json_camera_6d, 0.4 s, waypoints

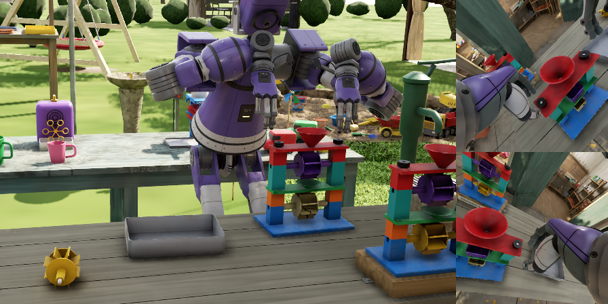R 108 -81 1787, -4 96 27, 5 27 -96, 36, tips 15 21 124, 23 73 125, 7 73 125, -10 40 66. L 316 -72 1825, -3 97 26, 0 -26 97, 36, tips 16 -21 124, 23 -73 125, 6 -73 125, -10 -40 65. Base. Camera 665, 4 -97 -25
{"right": {"position": [0.108, -0.081, 1.787], "rotation": [0.998, 0.024, 0.060, 0.052, 0.269, -0.962], "gripper": 0.036, "thumb": [0.015, 0.021, 0.124], "index": [0.023, 0.073, 0.125], "middle": [0.007, 0.073, 0.125], "ring": [-0.010, 0.040, 0.066]}, "left": {"position": [0.316, -0.072, 1.825], "rotation": [-0.999, -0.031, -0.012, -0.004, -0.257, 0.966], "gripper": 0.036, "thumb": [0.016, -0.021, 0.124], "index": [0.023, -0.073, 0.125], "middle": [0.006, -0.073, 0.125], "ring": [-0.010, -0.040, 0.065]}, "base": [0.000, 0.000, 0.000]}

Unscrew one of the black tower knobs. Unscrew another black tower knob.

{"right": {"position": [0.138, -0.066, 1.763], "rotation": [1.000, 0.031, 0.004, -0.004, 0.256, -0.967], "gripper": 0.042, "thumb": [0.015, 0.018, 0.124], "index": [0.024, 0.075, 0.126], "middle": [0.007, 0.075, 0.125], "ring": [-0.011, 0.040, 0.066]}, "left": {"position": [0.310, -0.065, 1.821], "rotation": [-0.999, -0.042, 0.006, 0.016, -0.250, 0.968], "gripper": 0.042, "thumb": [0.015, -0.018, 0.124], "index": [0.024, -0.075, 0.125], "middle": [0.006, -0.075, 0.125], "ring": [-0.010, -0.040, 0.066]}, "base": [0.000, 0.000, 0.000]}
